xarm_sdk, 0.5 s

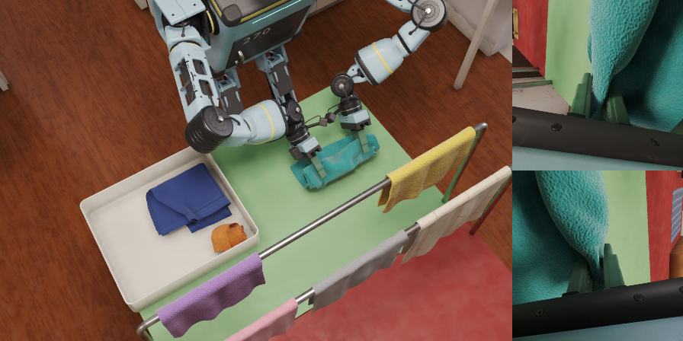R 496 -73 840, 77 10 -63, 64 1 77, 14. L 494 86 838, 76 -11 -64, -64 0 -77, 15. Base. Camera 1150 -612 2372, -44 22 -87, 51 86 -4
right.set_servo_cartesian([496.0, -72.6, 839.7, 129.5, -3.1, 94.7])
right.set_gripper_position(105)
left.set_servo_cartesian([493.8, 85.7, 837.9, -129.7, -3.8, -94.9])
left.set_gripper_position(118)
base.move(0.0, 0.0, 0.0)

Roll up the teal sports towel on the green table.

right.set_servo_cartesian([504.8, -74.0, 841.2, 112.8, -1.3, 95.1])
right.set_gripper_position(76)
left.set_servo_cartesian([502.0, 88.5, 839.6, -112.8, -1.9, -95.4])
left.set_gripper_position(86)
base.move(0.0, -0.1, 0.0)
